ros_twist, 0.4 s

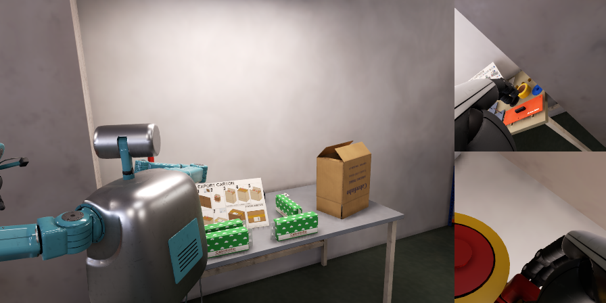R 412 -562 1194, -3 -99 -17, 100 -3 0, 16, tips 16 29 124, 24 60 126, 7 60 125. L 386 240 1282, 8 -3 -100, -94 34 -9, 96, tips 15 36 107, 21 -130 107, 4 -131 108. Base. Camera -661 779 1607, 40 -89 -21, -92 -40 -5

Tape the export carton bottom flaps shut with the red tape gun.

right_twist: {linear: {x: 0.043, y: 0.087, z: 0.164}, angular: {x: -0.01, y: 0.01, z: 0.66}}
right_gripper: {position: 0.001}
right_thumb: {thumb_x: 0.000, thumb_y: 0.000, thumb_z: 0.000}
right_index: {index_x: 0.000, index_y: 0.000, index_z: 0.000}
right_middle: {middle_x: 0.000, middle_y: 0.000, middle_z: 0.000}
left_twist: {linear: {x: 0.000, y: 0.000, z: 0.000}, angular: {x: 0.00, y: 0.00, z: 0.00}}
left_gripper: {position: 0.096}
left_thumb: {thumb_x: 0.000, thumb_y: 0.000, thumb_z: 0.000}
left_index: {index_x: 0.000, index_y: 0.000, index_z: 0.000}
left_middle: {middle_x: 0.000, middle_y: 0.000, middle_z: 0.000}
cmd_vel: {linear: {x: 0.000, y: 0.000}, angular: {z: 0.000}}
